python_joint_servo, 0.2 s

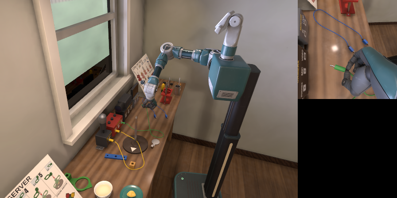R joints 88 30 -123 100 -104 78 38, 495 -143 134, 47 4 -88, -65 -66 -38, 0, tips 17 37 106, 19 55 108, 7 44 68, -10 42 60, -22 41 54. Torso joints 843. Base. Camera 409 1136 1006, 4 -85 -52, -99 -8 6
arm.servo_j([1.530, 0.517, -2.144, 1.739, -1.820, 1.358, 0.672])
arm.gripper.move(0.000)
arm.move_thumb(0.017, 0.037, 0.106)
arm.move_index(0.019, 0.055, 0.108)
arm.move_middle(0.007, 0.044, 0.068)
arm.move_ring(-0.010, 0.042, 0.060)
arm.move_little(-0.022, 0.041, 0.054)
torso.move(0.843)
base.move(0.000, 0.000, 0.000)

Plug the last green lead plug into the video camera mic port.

arm.servo_j([1.499, 0.562, -2.172, 1.716, -1.933, 1.232, 0.541])
arm.move_thumb(0.018, 0.039, 0.105)
arm.move_index(0.019, 0.054, 0.107)
arm.move_middle(0.007, 0.044, 0.067)
arm.move_ring(-0.010, 0.042, 0.061)
arm.move_little(-0.021, 0.040, 0.054)
